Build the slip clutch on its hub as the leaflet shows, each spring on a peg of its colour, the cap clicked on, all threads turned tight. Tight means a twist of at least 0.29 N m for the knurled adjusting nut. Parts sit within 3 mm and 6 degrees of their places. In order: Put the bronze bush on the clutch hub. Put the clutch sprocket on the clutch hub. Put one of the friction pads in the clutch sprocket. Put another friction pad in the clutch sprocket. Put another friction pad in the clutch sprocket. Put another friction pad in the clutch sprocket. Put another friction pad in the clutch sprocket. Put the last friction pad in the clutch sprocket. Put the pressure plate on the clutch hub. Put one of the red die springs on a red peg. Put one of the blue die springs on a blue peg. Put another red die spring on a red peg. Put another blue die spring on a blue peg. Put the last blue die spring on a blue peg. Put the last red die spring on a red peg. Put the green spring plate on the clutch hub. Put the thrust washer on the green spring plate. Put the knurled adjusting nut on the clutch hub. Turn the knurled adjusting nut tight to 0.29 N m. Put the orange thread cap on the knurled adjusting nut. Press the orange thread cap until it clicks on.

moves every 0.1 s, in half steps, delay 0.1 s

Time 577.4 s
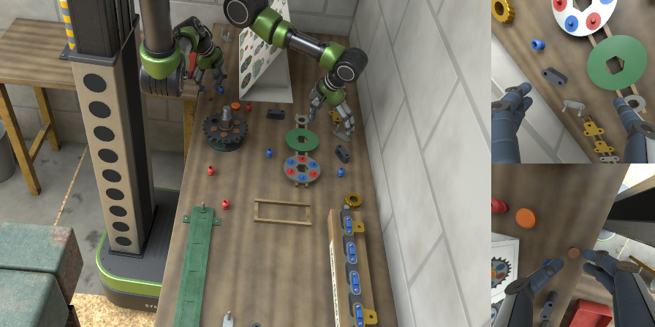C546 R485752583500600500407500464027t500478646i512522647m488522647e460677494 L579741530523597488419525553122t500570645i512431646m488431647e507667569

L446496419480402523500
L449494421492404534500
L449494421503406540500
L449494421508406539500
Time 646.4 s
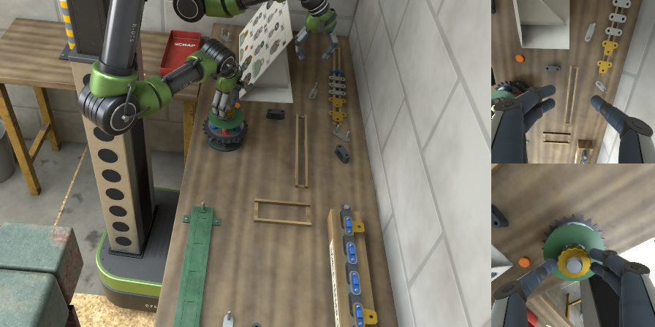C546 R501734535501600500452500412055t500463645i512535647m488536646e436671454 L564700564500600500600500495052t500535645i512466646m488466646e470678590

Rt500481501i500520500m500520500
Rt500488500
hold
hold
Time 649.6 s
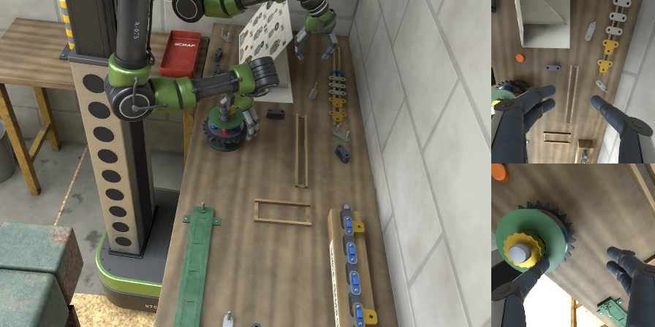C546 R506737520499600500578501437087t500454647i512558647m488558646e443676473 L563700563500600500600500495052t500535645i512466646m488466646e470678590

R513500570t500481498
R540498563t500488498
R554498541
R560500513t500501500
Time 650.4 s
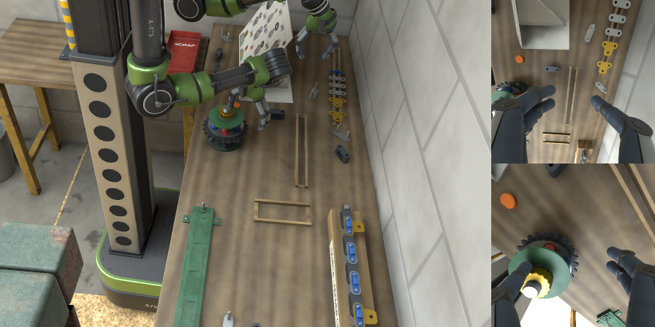C546 R519737528501600501576500435109t500432644i512558647m488558646e454677479 L564701565500600500600500495052t500535645i512466646m488466646e470678591

R463502432t500513502
R437506445t500506501
R428506473t500498500
R430504507t500493500
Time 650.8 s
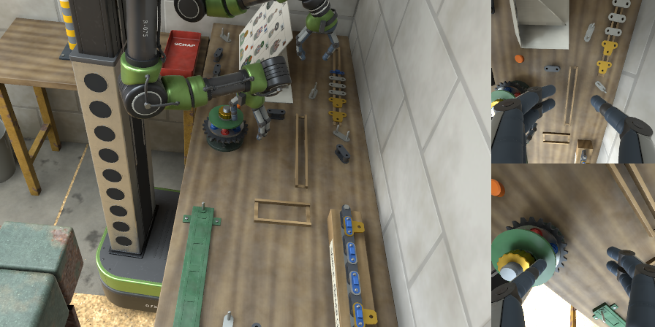C546 R513737519500600501577501436088t500453647i512558647m488558646e446677476 L564700564500600500600500495052t500535645i512466646m488466646e470678590

R444502535t500488499
R467502558t500484498
R495500566t500482497
R525500569t500483497
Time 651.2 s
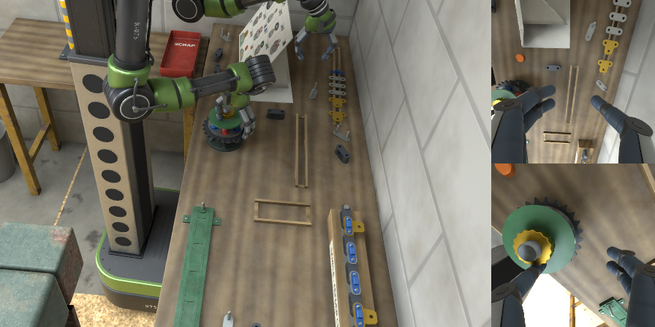C546 R505737524499600500579500438101t500440645i512558647m488558646e444676473 L563700564500600500600500495052t500535645i512466646m488466646e470678590

R546498555t500493499
R557498531t500499500
R558500503t500503501
R551500476t500506501
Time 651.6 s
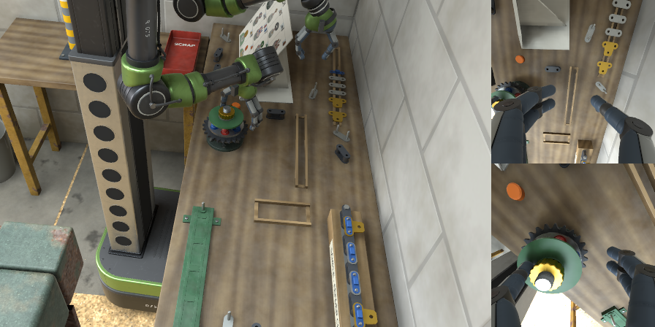C546 R512737531500600500578500437110t500431643i512558647m488558646e450677476 L564701565500600500600500495052t500535645i512466646m488466646e470678590

R533500453t500508502
R513500437t500512503
R482500431t500513503
R451502435t500510502
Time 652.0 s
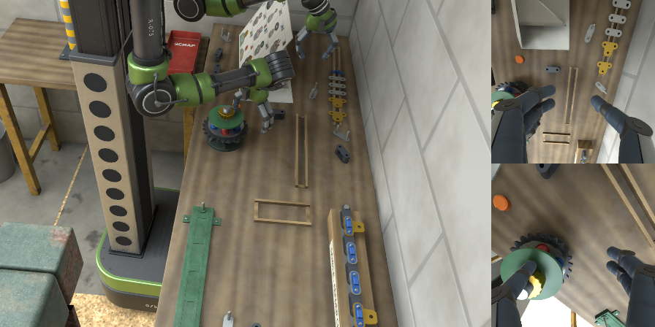C546 R520737525500600501575500434098t500443646i512558647m488558646e453677478 L564701566500600500600500495052t500535645i512466646m488466646e470678591

R442506444
R458504453t500496500
R459502471t500493499
R444500501t500494499
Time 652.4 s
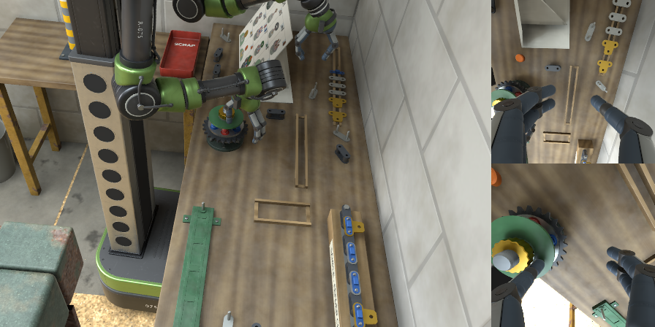C546 R512737516500600501577500436095t500445646i512558647m488558646e445677476 L563700564500600500600500495052t500535645i512466646m488466646e470678590

R432500537
R439498571
R457498573
R476498552t500499500
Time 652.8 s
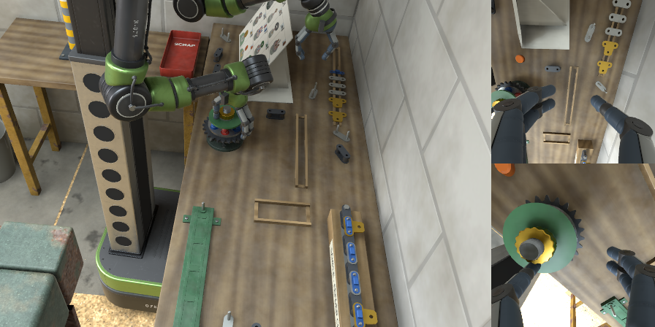C546 R503737523500600499578499437099t500442646i512558647m488558646e440676472 L564701565500600500600500495052t500535645i512466646m488466646e470678590

R488500526
hold
hold
hold
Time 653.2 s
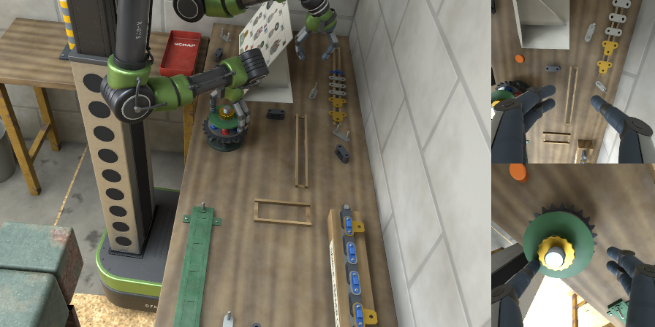C546 R501737528500600500578500437100t500441646i512558647m488558646e442676471 L564700565500600500600500495052t500535645i512466646m488466646e470678590

hold
hold
hold
R501500498
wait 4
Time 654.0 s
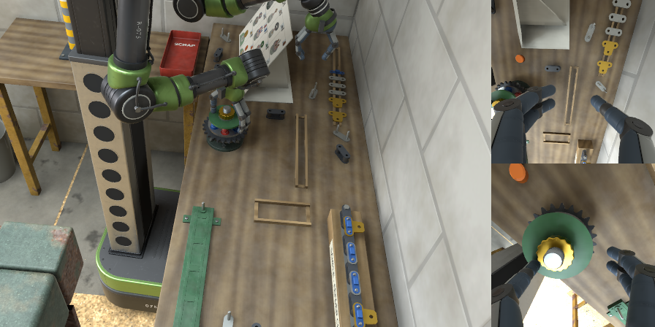C546 R502738527500600500578500437100t500441646i512558647m488558646e443676471 L564700565500600500600500495052t500535645i512466646m488466646e470678590

R492500527500486500500
R488500549500472500500
R489498552500458500500
R492498531500452500500
R496498512502464501500
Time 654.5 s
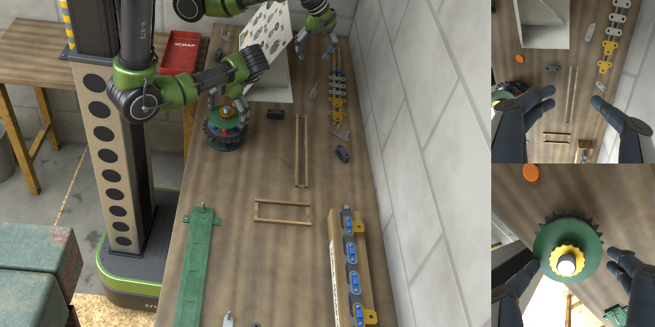C546 R501737534500600500586500450100t500441646i512558647m488558646e448677473 L564700564500600500600500495052t500535645i512466646m488466646e470678590

R498500503502478501500
hold
hold
hold
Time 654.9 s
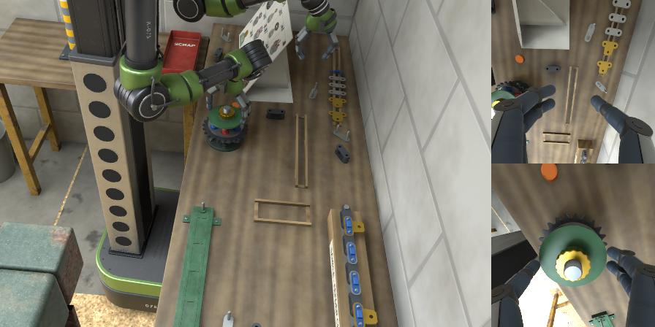C546 R501738534500600500592501461100t500441646i512558647m488558646e450677474 L564700565500600500600500495052t500535645i512466646m488466646e470678590

hold
hold
R498496499
R498492499500500497500
hold
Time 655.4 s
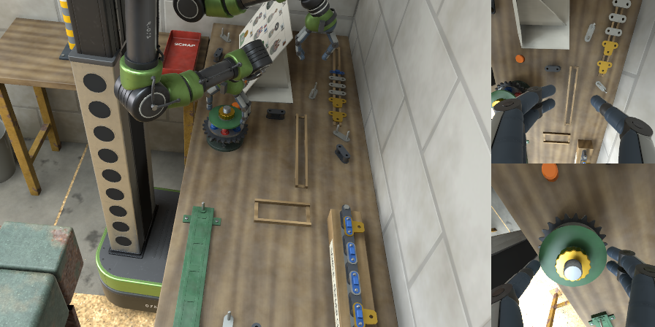C546 R501737534500600500592500461100t500441646i512558647m488558646e450677474 L564700565500600500600500495052t500535645i512466646m488466646e470678590

hold
hold
hold
Rt500508500i500492500m500491500
Rt500511500i500488500m500488500
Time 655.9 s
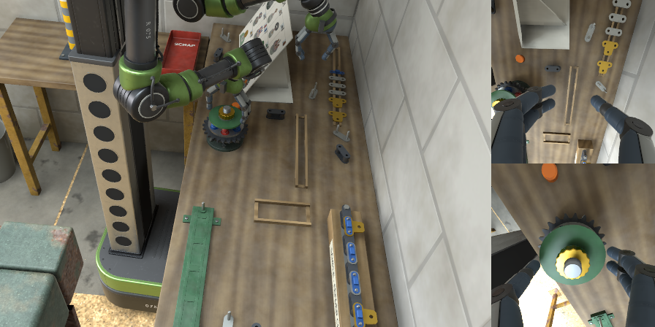C546 R501737534501600500592500461096t500443646i512556647m488556646e449677473 L564700565500600500600500495052t500535645i512466646m488466646e470678590

Rt500511500i500488500m500488500
Rt500511500i500488500m500488500
Rt500511500i500488500m500488500
Rt500512500i500488500m500488500
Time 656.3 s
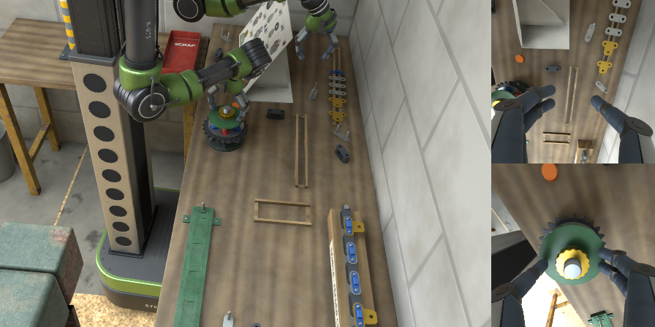C546 R501737534501600500592500461067t500457646i512541647m488541646e449677474 L564700565500600500600500495052t500535645i512466646m488466646e470678590

Rt500512500i500488500m500488500
Rt500512500i500488500m500488500
Ri500493500m500493500
Rt500507498i500495499m500496499
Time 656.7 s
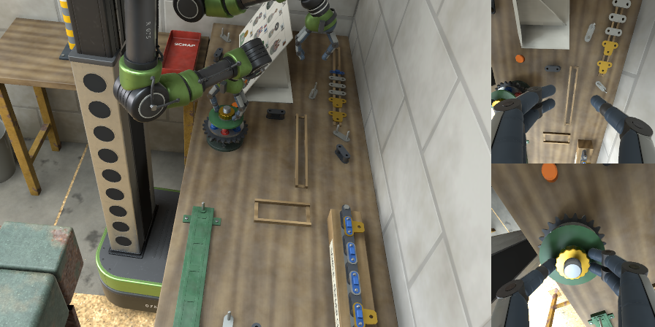C546 R501737534500600500592500461043t500469646i512528647m488529647e449677473 L564700565500600500600500495052t500535645i512466646m488466646e470678590

Rt500517495i500490497m500489497
Rt500526490i500482494m500481494
R498498499500522500500t500527490i500481494m500480494
R498498499500558500500t500528489i500479493m500478493
R498498499500592500500
